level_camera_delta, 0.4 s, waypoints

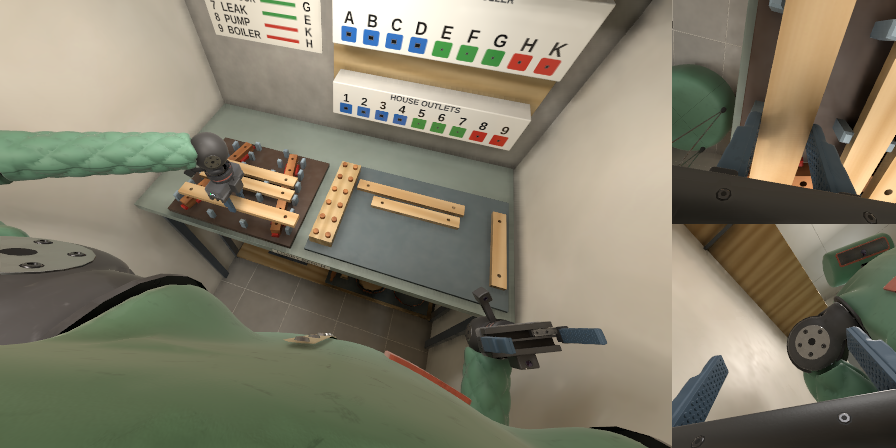R 305 411 58, -11 -98 -17, -99 12 -8, 110. L -307 673 492, 1 100 0, 32 0 95, 41. Base. Camera 1631, 0 85 52, 100 0 0

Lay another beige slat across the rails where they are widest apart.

R501500500 L458518513501500500490 B500500500
